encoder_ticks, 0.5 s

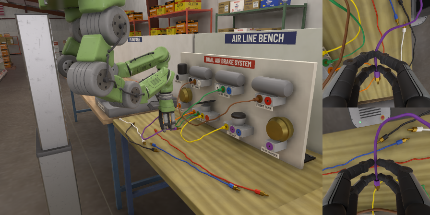R joints -35 -30 80 49 42 -122 -5, 388 17 924, 0 0 -100, 13 99 0, 3, tips 19 -11 145, 18 8 145, -18 9 145, -18 -8 145. L joints 1 -30 96 39 50 -133 32, 469 205 1005, 0 -1 -100, -96 27 0, 0, tips 19 3 147, 18 -8 149, -18 -8 149, -18 9 149. Torso joints 805. Base. Camera -116 -978 1360, 41 87 -28, 90 -44 -4
1648,1701,2961,2605,2525,658,1991,3,19,-11,145,18,8,145,-18,9,145,-18,-8,145,2064,1705,3145,2492,2616,530,2416,0,19,3,147,18,-8,149,-18,-8,149,-18,9,149,805,0,0,2048

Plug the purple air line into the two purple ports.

1646,1710,2945,2611,2519,665,1933,0,19,3,139,18,-12,135,-18,-11,134,-18,11,135,2032,1706,3145,2499,2633,513,2461,0,19,-7,142,18,9,141,-18,11,140,-18,-10,140,805,0,0,2048
